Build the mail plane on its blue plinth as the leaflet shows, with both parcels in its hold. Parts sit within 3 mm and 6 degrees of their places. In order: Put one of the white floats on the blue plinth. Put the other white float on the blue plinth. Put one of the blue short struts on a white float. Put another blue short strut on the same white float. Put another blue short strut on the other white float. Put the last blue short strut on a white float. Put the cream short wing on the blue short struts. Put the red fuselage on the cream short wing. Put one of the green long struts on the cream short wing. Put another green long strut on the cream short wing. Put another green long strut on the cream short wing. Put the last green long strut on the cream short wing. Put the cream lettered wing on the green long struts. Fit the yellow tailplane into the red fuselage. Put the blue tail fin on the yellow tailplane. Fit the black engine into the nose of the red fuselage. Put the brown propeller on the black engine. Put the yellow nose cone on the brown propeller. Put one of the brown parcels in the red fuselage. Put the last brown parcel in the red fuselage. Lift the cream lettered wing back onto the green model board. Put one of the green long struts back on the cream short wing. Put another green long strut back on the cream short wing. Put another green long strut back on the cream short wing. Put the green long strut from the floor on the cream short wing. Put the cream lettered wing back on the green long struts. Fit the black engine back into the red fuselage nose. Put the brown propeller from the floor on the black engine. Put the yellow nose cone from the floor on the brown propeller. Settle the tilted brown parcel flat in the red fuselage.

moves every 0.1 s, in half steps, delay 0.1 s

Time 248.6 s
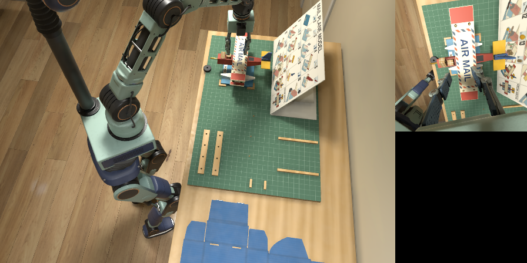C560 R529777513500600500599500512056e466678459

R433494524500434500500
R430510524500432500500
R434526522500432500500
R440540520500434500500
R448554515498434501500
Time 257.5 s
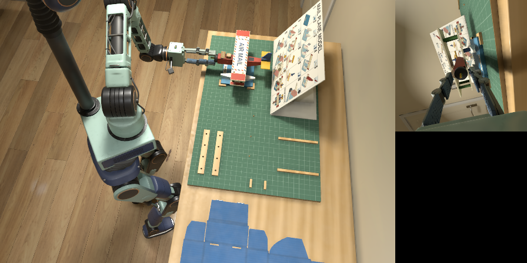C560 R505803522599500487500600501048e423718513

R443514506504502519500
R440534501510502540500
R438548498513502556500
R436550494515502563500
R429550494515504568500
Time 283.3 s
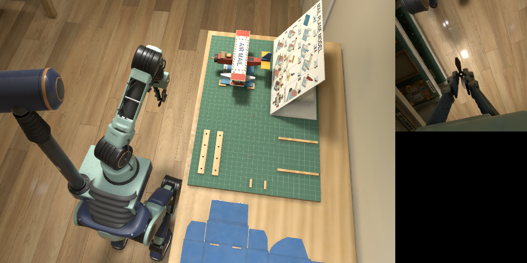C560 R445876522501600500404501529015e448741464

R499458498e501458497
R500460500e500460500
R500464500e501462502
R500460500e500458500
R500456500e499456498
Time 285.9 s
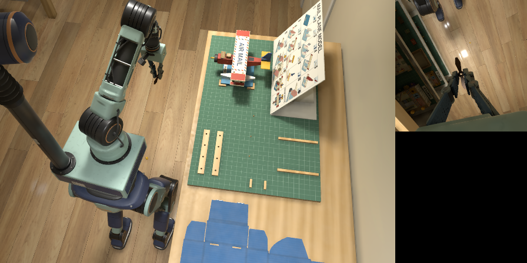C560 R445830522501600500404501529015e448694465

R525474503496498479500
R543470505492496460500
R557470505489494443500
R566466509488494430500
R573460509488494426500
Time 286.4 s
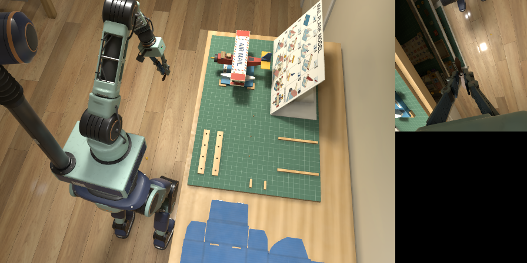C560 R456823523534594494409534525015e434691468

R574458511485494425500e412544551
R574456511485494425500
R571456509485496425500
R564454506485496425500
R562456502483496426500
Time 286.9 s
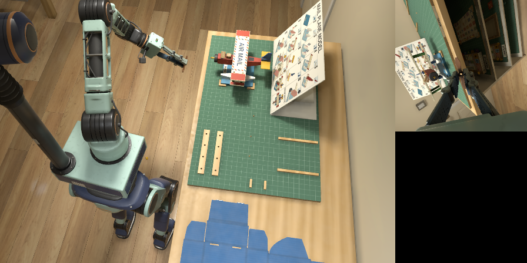C560 R477810525589543486458590512015e407708485

R561458500484496430500
R559466497487498444500
R560478494492498463500
R556490492496500481500
R544496492499500494500e525510506
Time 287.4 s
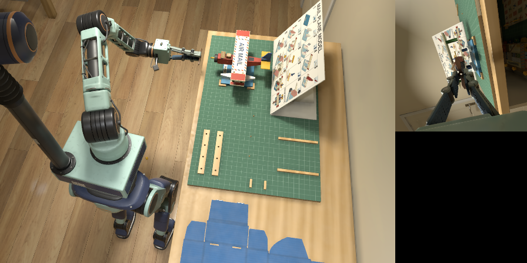C560 R492802525599501485499600502015e401727492

R525498494
R508500498
hold
hold
hold
R503500498
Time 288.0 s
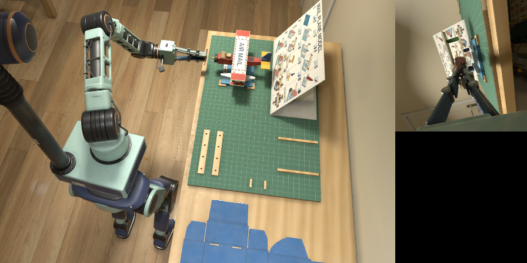C560 R496802524599500485500600501015e405728493

R508500498
R511500498
R509500499
R509500499
R509500499
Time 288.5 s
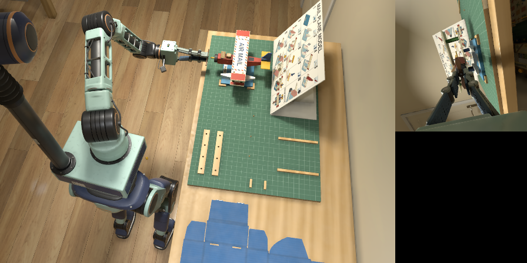C560 R498802523599500485500600501015e406728493

R511500498
R511500498
R511500498
R511500498
R506500499
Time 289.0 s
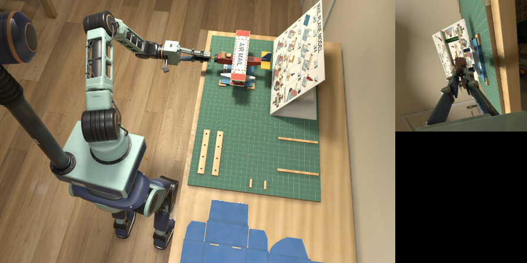C560 R501802523599500485500600501015e407729493

hold
hold
R500500500
R504500500
R509500499
R511500498
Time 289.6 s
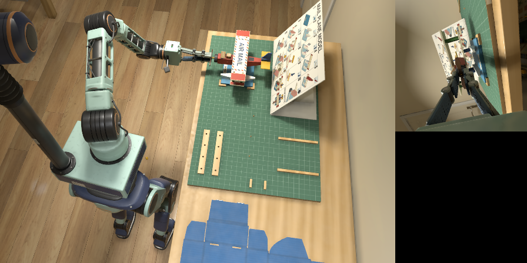C560 R502802523599500485500600501015e407729493

R509500499
R509500499
R506500499
R503502498
hold
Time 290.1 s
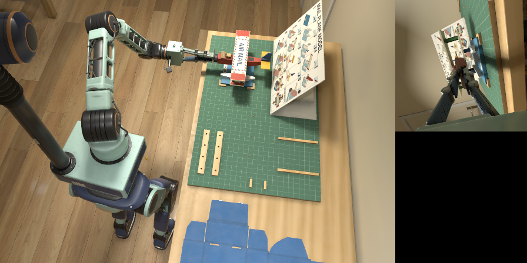C560 R504802523599500485500600501015e408729494

hold
hold
R500500500500500500510
hold
hold
hold
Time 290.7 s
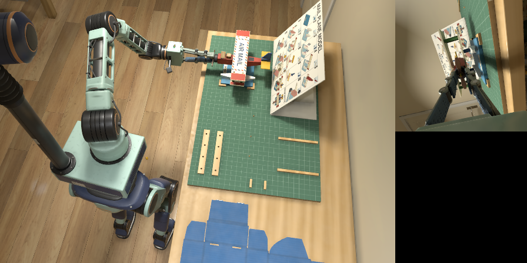C560 R505802522599500485500600501025e408729494

R494500501
R476500503
R454504505499500503500
R428512504498500508500
R408522499495500522511
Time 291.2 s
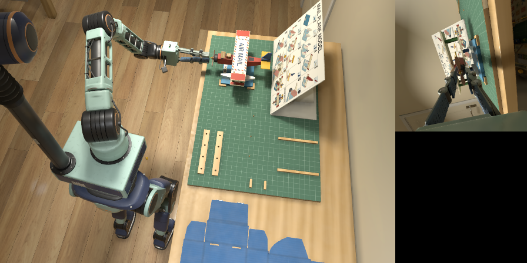C560 R497803523599502485499600501025e406728493

R391532494490498546500
R382540490487496564500
R378542488487492571500
R377544486488490573500e540406450
R379542485488488573500e552420450
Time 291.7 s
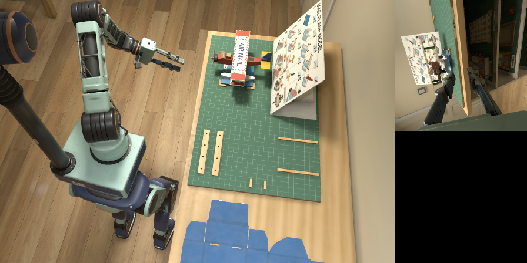C560 R466813521587548488451587490036e403708484

R377540486490484572500e554432451
R372540486494482574500
R373538488495480573500
R376536489499478571500
R378536488502478569500
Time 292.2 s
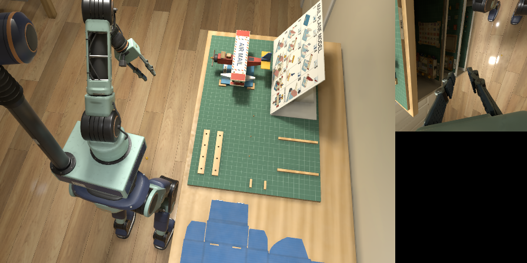C560 R432824517541591494412538471036e417691472

R383536489505480562500
R402536492506484548500
R431534495503492528500
R463528497501498513500
R486514499
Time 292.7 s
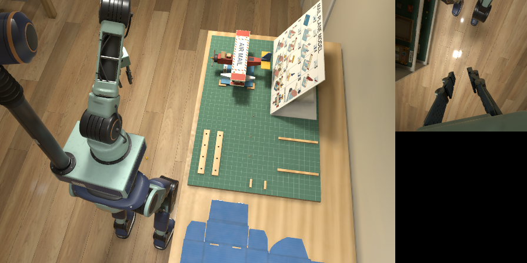C560 R406834514501600501409501459036e430692471

R497504499
hold
R500502500
hold
R500506500
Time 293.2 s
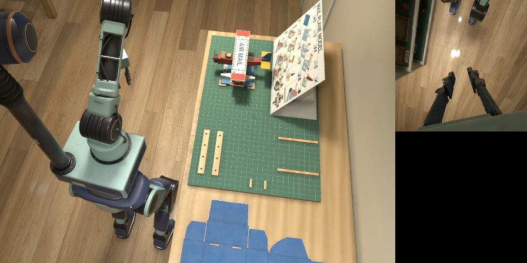C560 R405835514500600501409500459036e430693471

R500512500e507514500
R500518500e508522498
R502524499e503528498
R500532500e500532500
R500540500e498538501
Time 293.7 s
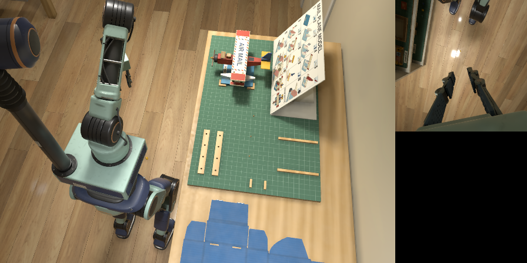C560 R406840514500600501409500459036e431697471

R500546500e498544504
R500548500e499546505
R500546500e499544505
R500538500e500538500
R500538500e500540500
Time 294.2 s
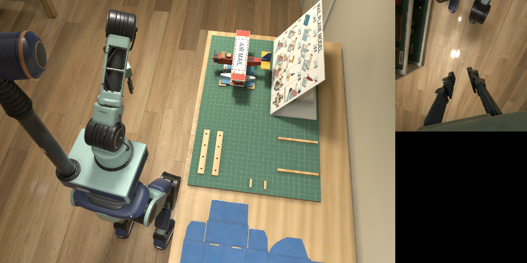C560 R405853514500600501409500459036e431709472

R500540500e500540500
R500538500e500538500
R500536500e499536498
R500536500e499538498
R500542500e500542500
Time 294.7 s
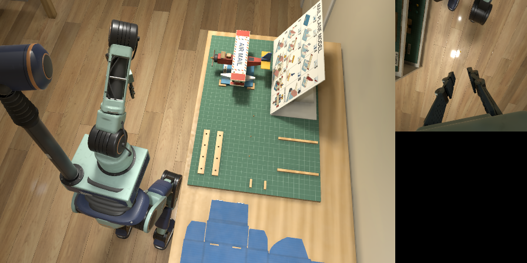C560 R405863514500600501409500459036e431719472

R500540500e500540500
R500538500e500540500
R500540500e500540500
R500540500e500542500
R500542500e500542500
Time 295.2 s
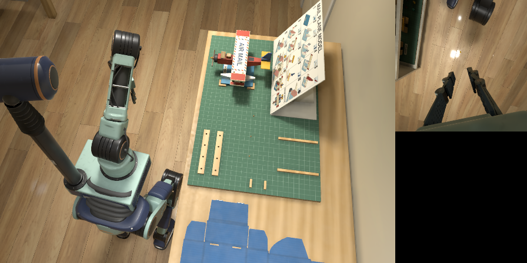C560 R405875514500600501409500459036e431730472

R500542500e500542500
R500540500e500542500
R500542500e500542500
R500542500e500542500
R500542500e498542501
